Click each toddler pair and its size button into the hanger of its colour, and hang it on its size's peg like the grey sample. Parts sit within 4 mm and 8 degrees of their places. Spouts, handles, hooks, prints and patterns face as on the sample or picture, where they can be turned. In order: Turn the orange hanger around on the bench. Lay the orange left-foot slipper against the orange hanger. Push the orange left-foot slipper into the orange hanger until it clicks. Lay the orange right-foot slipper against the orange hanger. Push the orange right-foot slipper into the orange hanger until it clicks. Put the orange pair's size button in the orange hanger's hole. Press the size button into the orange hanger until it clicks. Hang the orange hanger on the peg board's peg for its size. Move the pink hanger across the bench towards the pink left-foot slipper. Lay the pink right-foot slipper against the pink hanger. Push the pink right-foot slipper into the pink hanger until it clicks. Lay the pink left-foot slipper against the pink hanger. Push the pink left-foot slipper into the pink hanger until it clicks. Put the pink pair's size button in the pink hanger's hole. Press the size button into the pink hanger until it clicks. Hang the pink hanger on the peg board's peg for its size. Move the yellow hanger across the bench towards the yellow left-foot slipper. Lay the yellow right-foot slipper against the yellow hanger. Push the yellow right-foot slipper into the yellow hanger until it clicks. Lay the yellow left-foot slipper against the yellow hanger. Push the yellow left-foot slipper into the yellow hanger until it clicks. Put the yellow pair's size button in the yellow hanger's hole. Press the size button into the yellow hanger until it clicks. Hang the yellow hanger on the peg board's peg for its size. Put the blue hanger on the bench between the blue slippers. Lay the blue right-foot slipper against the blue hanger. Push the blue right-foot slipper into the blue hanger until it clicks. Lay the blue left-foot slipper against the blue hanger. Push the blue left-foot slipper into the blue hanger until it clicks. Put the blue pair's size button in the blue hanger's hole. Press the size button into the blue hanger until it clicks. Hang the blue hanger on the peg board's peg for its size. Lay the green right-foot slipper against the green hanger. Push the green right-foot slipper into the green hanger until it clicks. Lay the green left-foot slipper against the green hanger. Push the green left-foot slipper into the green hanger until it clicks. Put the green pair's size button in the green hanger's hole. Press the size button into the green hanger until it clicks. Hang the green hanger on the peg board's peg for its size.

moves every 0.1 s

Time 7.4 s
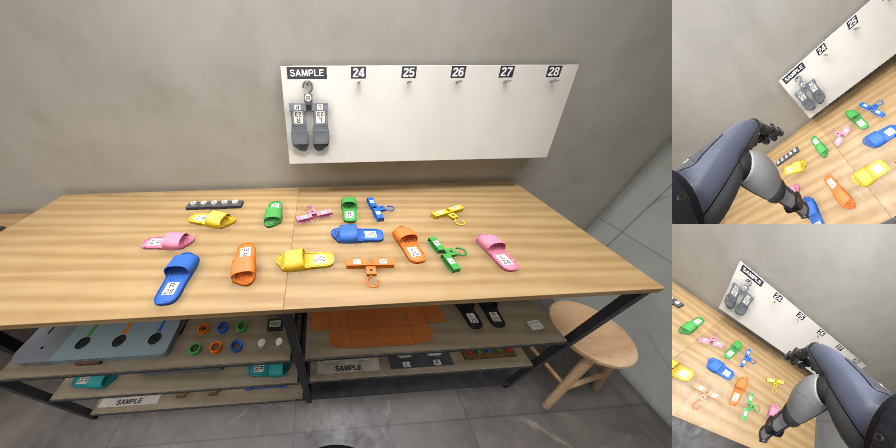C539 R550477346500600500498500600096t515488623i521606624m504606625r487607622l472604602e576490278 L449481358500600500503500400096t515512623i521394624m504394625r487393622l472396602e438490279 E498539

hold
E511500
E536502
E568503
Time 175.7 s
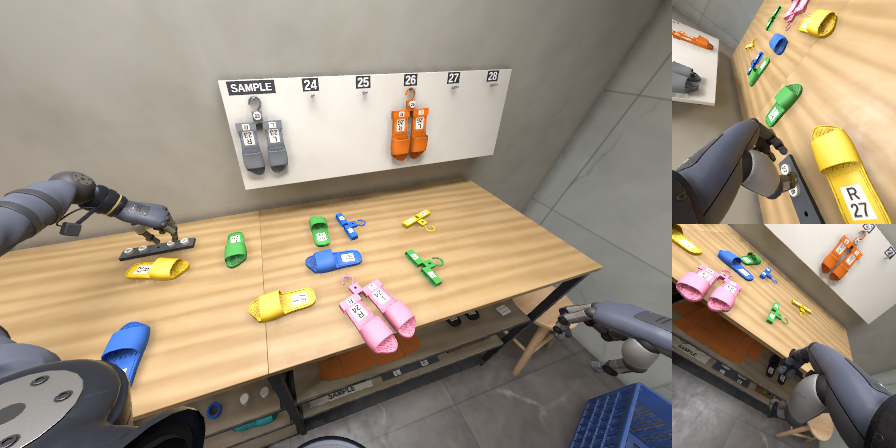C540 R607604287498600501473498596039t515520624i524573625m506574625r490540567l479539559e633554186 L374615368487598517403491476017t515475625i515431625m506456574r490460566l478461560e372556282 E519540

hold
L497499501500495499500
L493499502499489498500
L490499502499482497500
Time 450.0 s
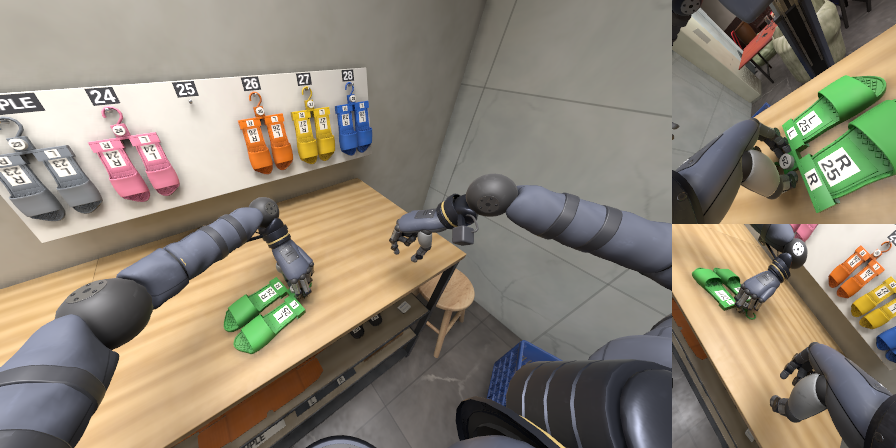C540 R542601340500600500416500554016t515525625i515568626m507543575r490540566l479539559e627557281 L473630336502600502432500573026t515475624i524434626m506433625r490460566l479461560e422573287 E478540

Lm500505500
Lt500492498i499506498m500502499r500500499
Lt502477494i498512497m500507497r500500497l500499498
Lt503466487i498517495m499512494l500500497
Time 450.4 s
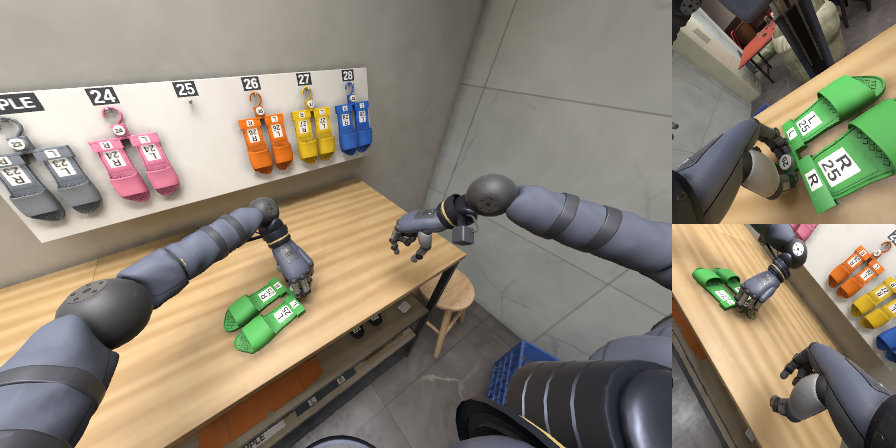C540 R542601340500600500416500554016t515525625i515568626m507543575r490540566l479539559e627557281 L473630336502600502432500573023t515474624i523436625m506435625r490460565l479461559e422573287 E478540

Lt504465486i498518494m499514493r500500497
L500499500i497519493m499515493r500500497l501500497
L500491500r500500497e498492501
L499481500r500500497l501499498
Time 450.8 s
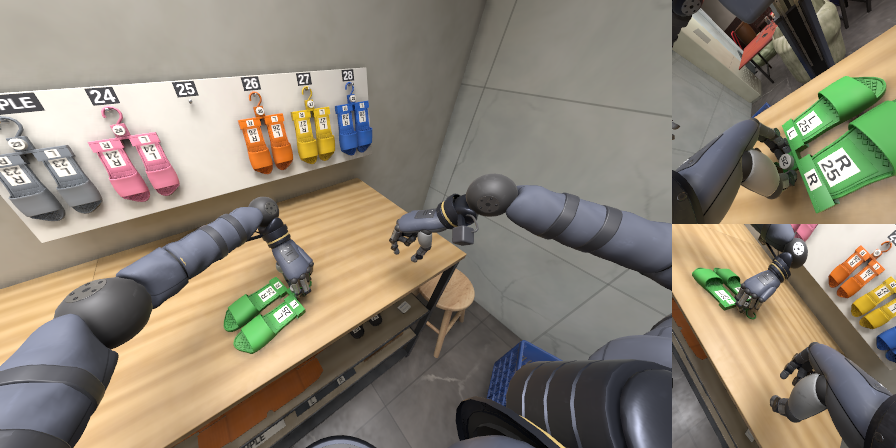C540 R542601340500600500416500554016t515525625i515568626m507543575r490540566l479539559e627557281 L473630336502600502432500573022t515473624i523436625m506436625r490460562l479461556e421572287 E478540

L499470499r500500497l500500498
L498461500501499500500
L492453506503496502500m500514494r500499497l500500498
L486449513507491504500e486467498
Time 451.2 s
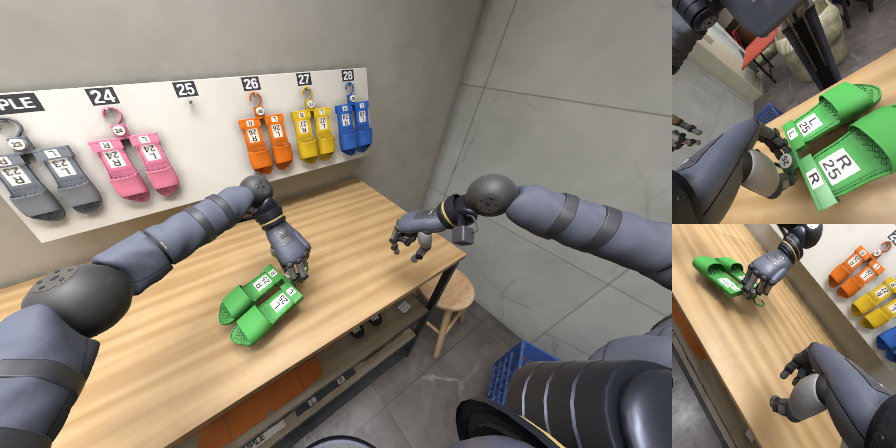C540 R542601340500600500416500554016t515525625i515568626m507543575r490540566l479539559e627557281 L471613337501600505430497571022t515473624i522436625m506436624r491460558l479461553e418564287 E478540

L478451521511486506500e482464495
L473456527515482507500r499499499l500499499e481468492
L470461531518480507500e480471489
L469462532520479506500
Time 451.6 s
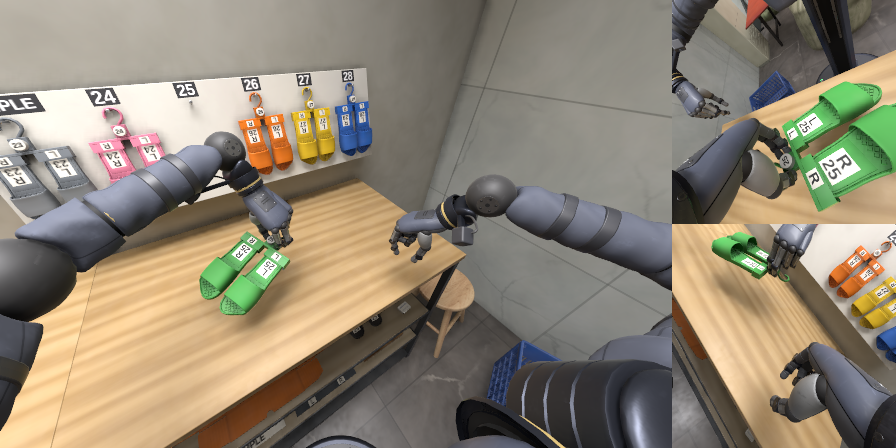C540 R542601340500600500416500554016t515525625i515568626m507543575r490540566l479539559e627557281 L460593349488596525416477549022t515473624i523436625m506436624r490458557l479460551e410550284 E478540

R500499500 L469462532522479505500t503467486r500499499l500499499
L470462531525479503500
L469462531527479502500
L469463531528480500500e478485482
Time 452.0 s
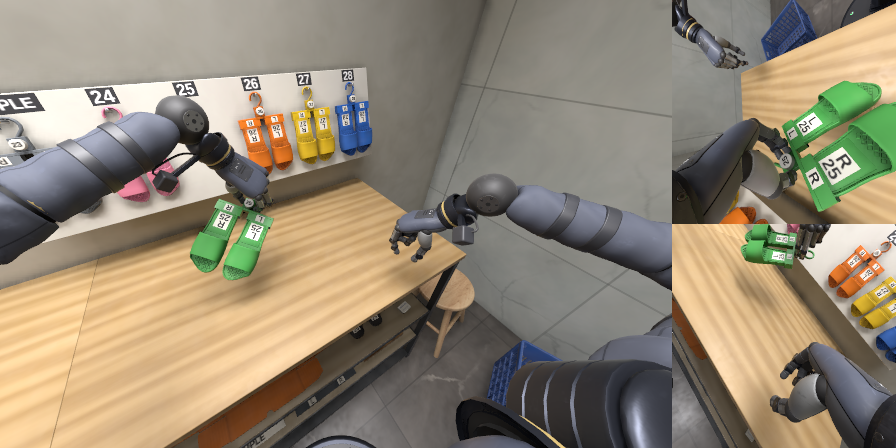C540 R542601340500600500416500554016t515525625i515568626m507543575r490540566l479539559e627557281 L447578362473584548408463514022t515472624i523436625m506436624r490458556l478459551e400541278 E478540

L469464532528481499500e481488483
L469464533529483498500e484494486
L469465533529485497500e486497487
L469464533529488496500
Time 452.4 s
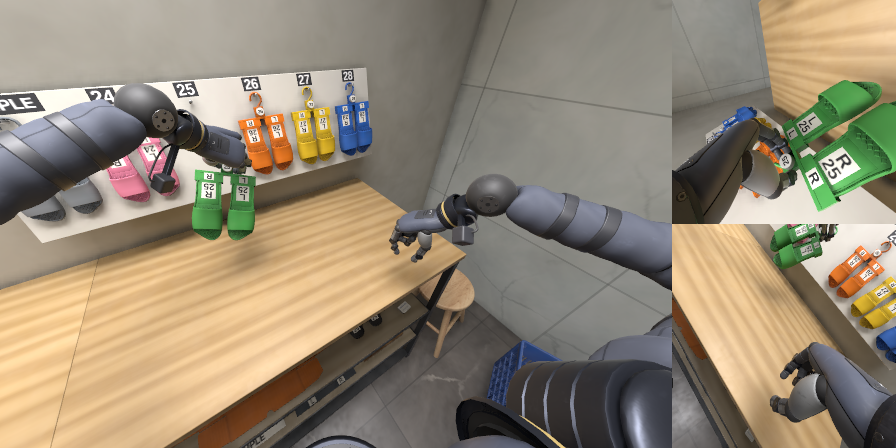C540 R542601340500600500416500554016t515525625i515568626m507543575r490540566l479539559e627557281 L431559379457556571410471469022t515472624i523436625m506436624r490458556l478459551e393538272 E478540

L469464533527490495500
L470467532525492495500
L473471529521494497500
L477476524516496498500
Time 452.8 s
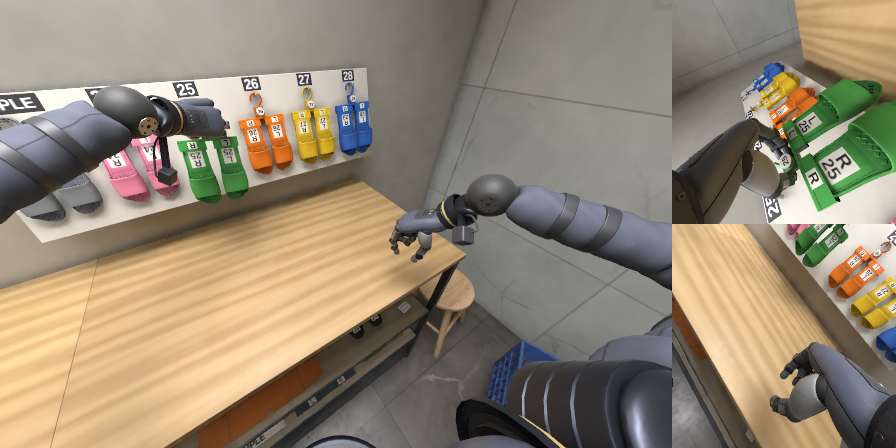C540 R542601340500600500416500554016t515525625i515568626m507543575r490540566l479539559e627557281 L420545392451534581413490451022t515472624i523436625m506436624r490458556l478459551e392540271 E478540

L483482518511498498500
L489487512507499499500
L495494506504499500500
hold
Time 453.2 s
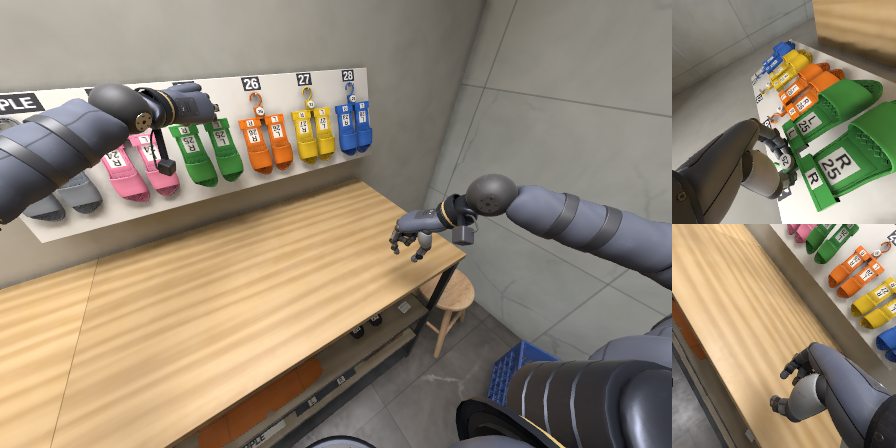C540 R542601340500600500416500554016t515525625i515568626m507543575r490540566l479539559e627557281 L413537399449522583415500448022t515472624i523436625m506436624r490458556l478459551e394541273 E478540

hold
Lt502467486r500499500
L499500500499500500500
L496502506497500499500
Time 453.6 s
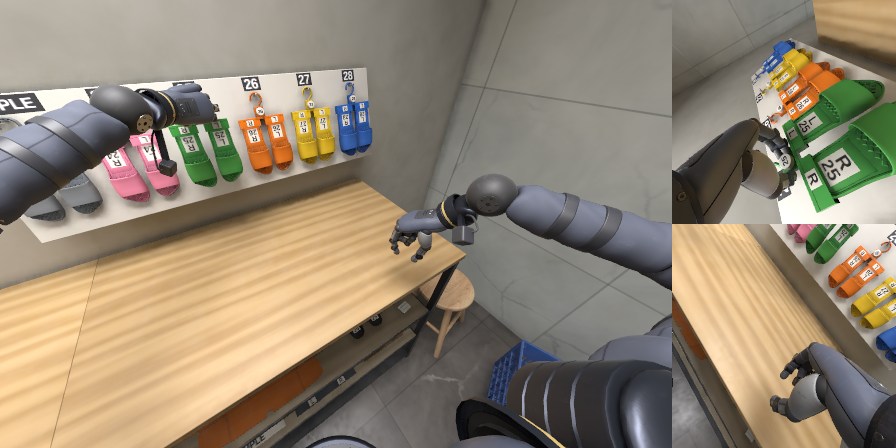C540 R542601340500600500416500554016t515525625i515568626m507543575r490540566l479539559e627557281 L413537399449523583415500448022t514472624i523436625m506435625r490457556l478459551e394541273 E478540

L492503513496500498500
L490505518497501498500
L490505519498501498500
L491506516499500499500
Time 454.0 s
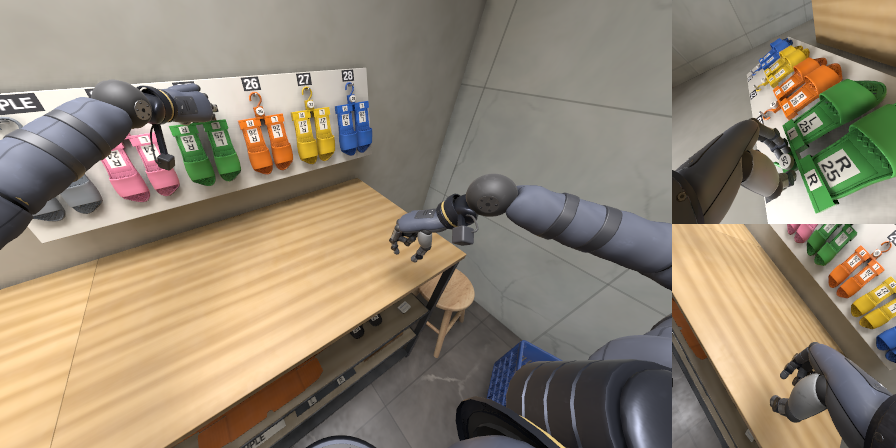C540 R542601340500600500416500554016t515525625i515568626m507543575r490540566l479539559e627557281 L409540406450528582414500448022t514472624i523436625m506435625r490457556l478459551e401542279 E478540

L492506511
L495505506
L498505503
L500504501
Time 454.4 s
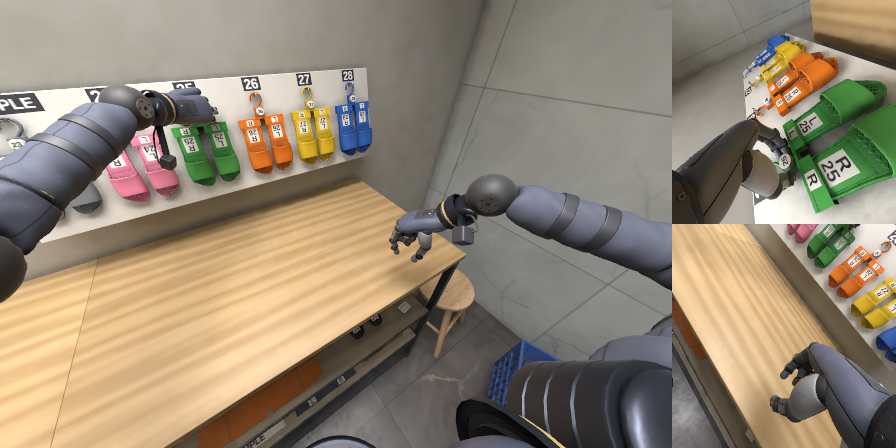C540 R542601340500600500416500554016t515525625i515568626m507543575r490540566l479539559e627557281 L407542409450528582414500448022t514472624i523436625m506435625r490457556l478459551e406544282 E478540

L500501500
hold
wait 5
L501499499500500499500
L501499499501500498500
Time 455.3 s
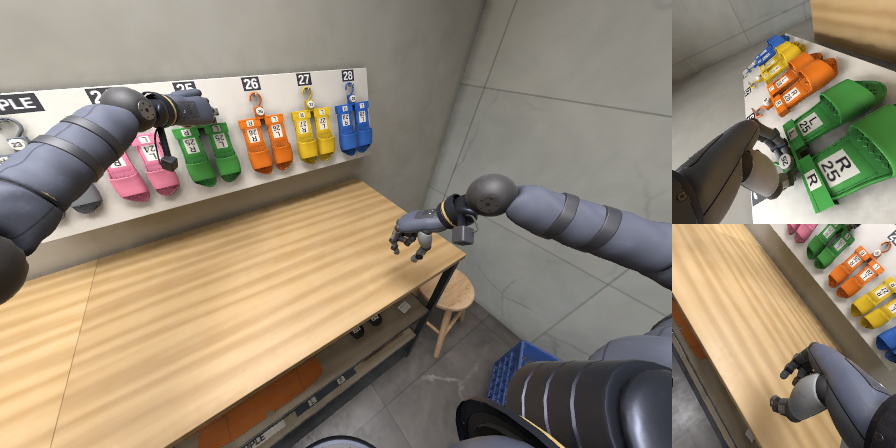C540 R542601340500600500416500554016t515525625i515568626m507543575r490540566l479539559e627557281 L407543409450528582414500448022t514472624i523436625m506435625r490457556l478459551e406544281 E478540

hold
hold
hold
L500500500t502483495i500510497m500507497
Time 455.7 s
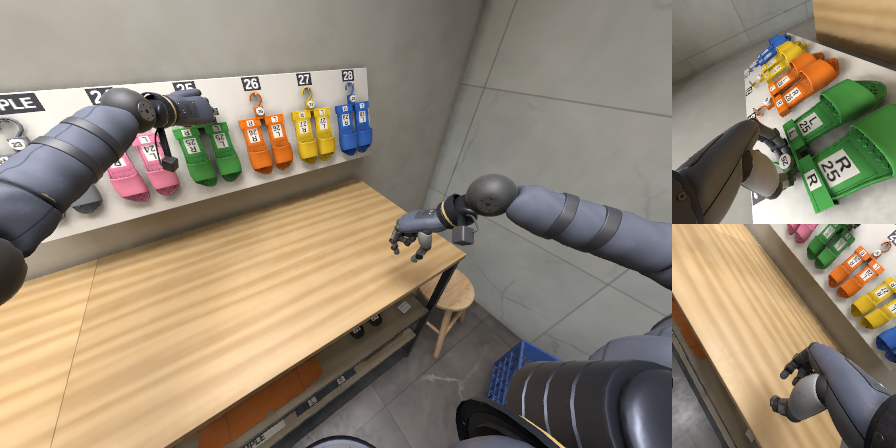C540 R542601340500600500416500554016t515525625i515568626m507543575r490540566l479539559e627557281 L407543409451528582414501448022t514472624i523436625m506435625r490457556l478459551e405544281 E478540

L499500501t499500500i500501500m500501500
Lt500501500i500498500m500499500
Lt500502500i499497500m500497500
R500500500 Lt500502500i499496500m500496500
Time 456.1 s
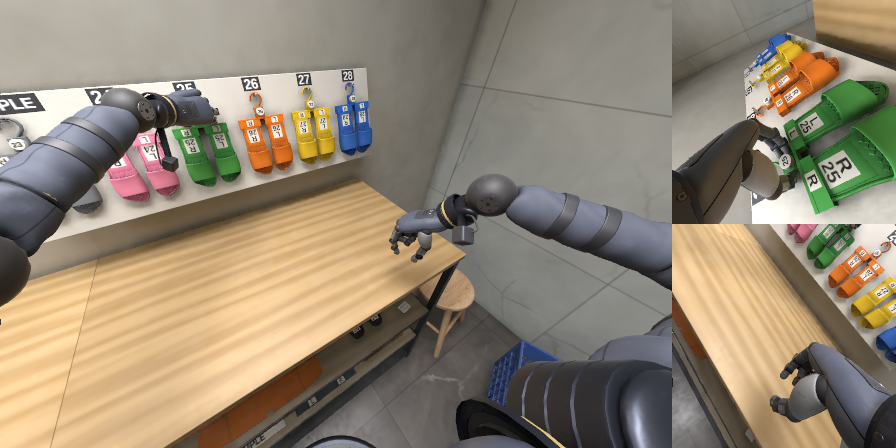C540 R542601340500600500416500554016t515525625i515568626m507543575r490540566l479539559e627557281 L407543410451528582414502448027t514475624i523433625m506433625r490457556l478459551e406544282 E478540

Lt500507500i500493500m500492500r500501502l500501501
Lt501509500i501493500r500500504l501502505
Lt501508500r500501504l500501504
Rt500499500i500501500 L500500499t501503500r500502506l500501503
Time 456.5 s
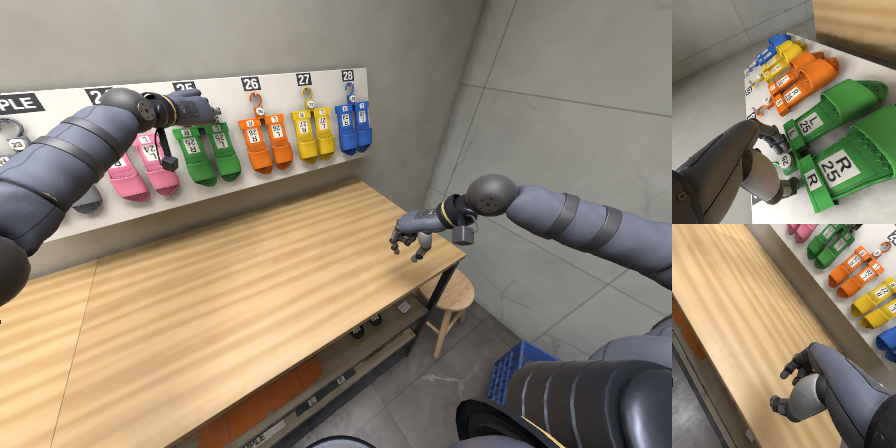C540 R542601340500600500416500554016t515525625i515568626m507543575r490540566l479539559e627557281 L407543410451528582414502448043t515483624i523426625m506425625r490458560l478460555e406544282 E478540

Rt500490500i500510500 L503497495t500507500i500491500m500491500r500502505l500500502
R500499500t500482500i500518500 L507493489t500515500i500483500m500483500r500501504e486491490
Rt500479500i500521500 L511489482l501500502
L514487475r500500502
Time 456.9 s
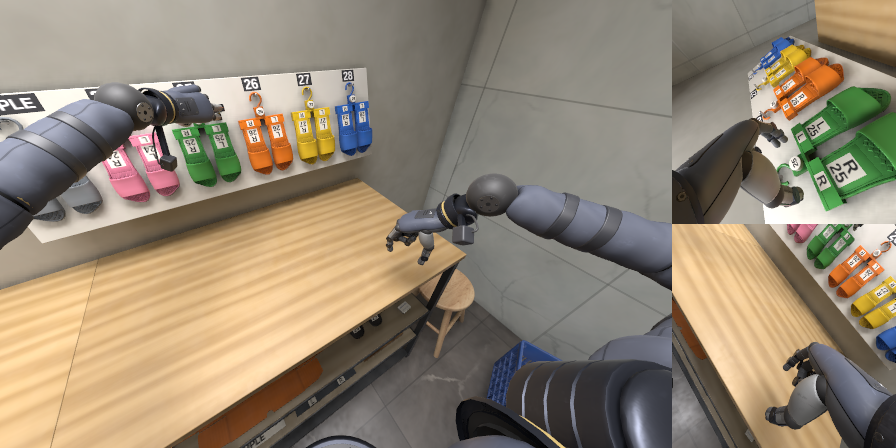C540 R543601340500600500416500554045t515506625i515589626m506543575r490540566l479539559e627557281 L411539404451528582414501448072t515497624i523410626m506410625r490459565l479461557e400541278 E478540

R500499499 L514485469l500500502
L512485464i500499500l500500502
L508488461
L504489460
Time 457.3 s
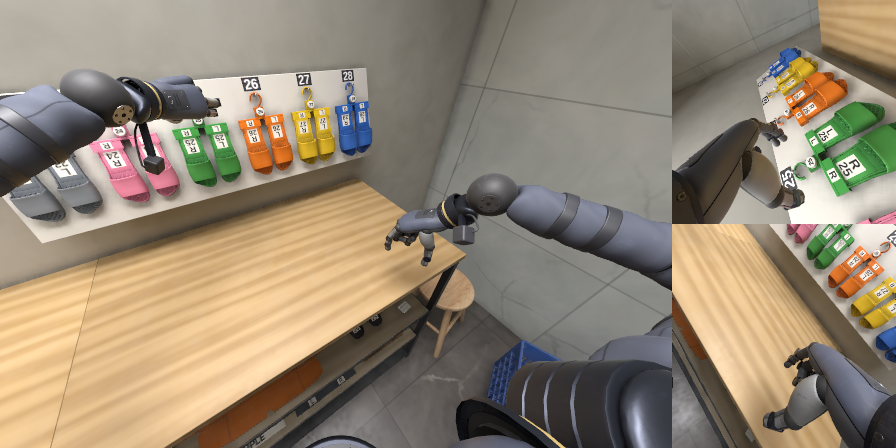C540 R543601340500600500416500554051t515502625i515592626m506543575r490540566l479539559e627557281 L415534390451528582414501448075t515499624i524408626m506409625r490460566l479461559e389537268 E478540

L501490461l500500501e477495472
L500491463e480494473
L501493470
L501495479
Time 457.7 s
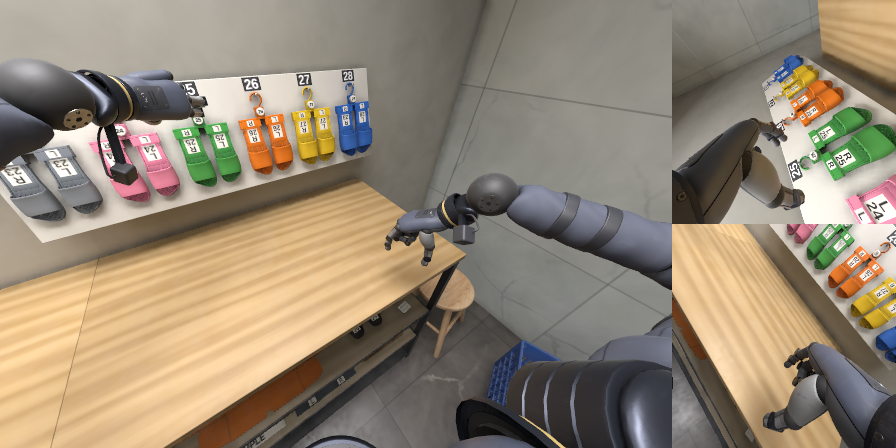C540 R543600340500600500416500554051t515502625i515592626m506543575r490540566l479539559e627557281 L416530374451528582414502448075t515499624i524408626m506409625r490460566l478461560e381535257 E478540

L501497489
hold
hold
hold
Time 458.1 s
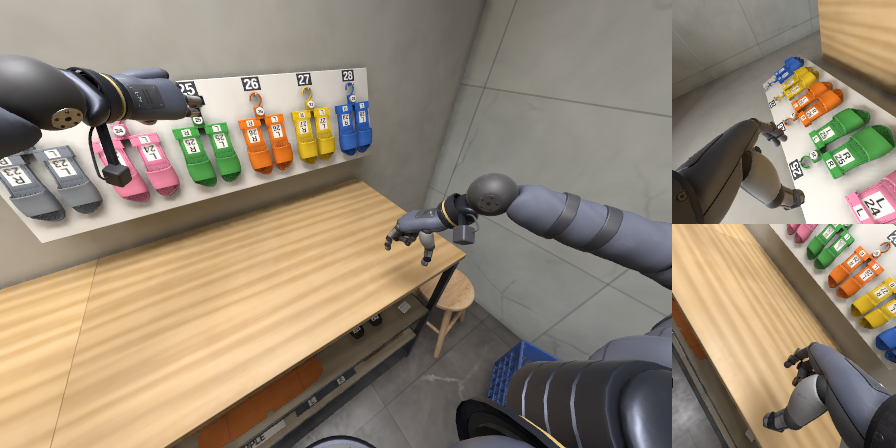C540 R543601340500600500416500554051t515502625i515592626m506543575r490540566l479539559e627557281 L416529372451528582414502448075t515499624i524408626m506409625r490460566l478461560e379535255 E478540

hold
hold
hold
hold
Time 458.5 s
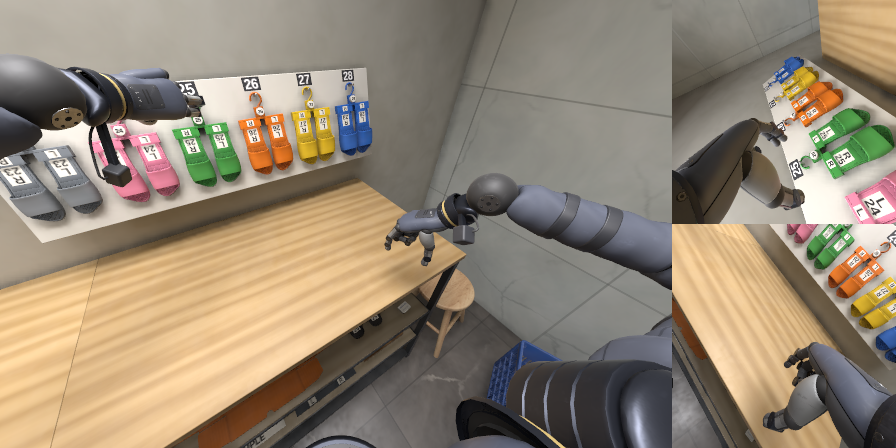C540 R543601340500600500416500554051t515502625i515592626m506543575r490540566l479539559e627557281 L416529372451528582414502448075t515499624i524408626m506409625r490460566l478461560e379535255 E478540

hold
hold
hold
hold
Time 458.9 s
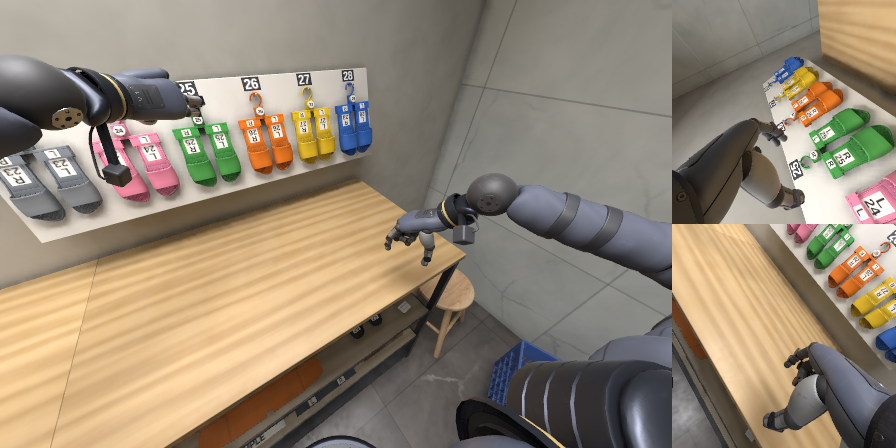C540 R543601340500600500416500554051t515502625i515592626m506543575r490540566l479539559e627557281 L416529372451528582414502448075t515499624i524408626m506409625r490460566l478461560e379535255 E478540

done
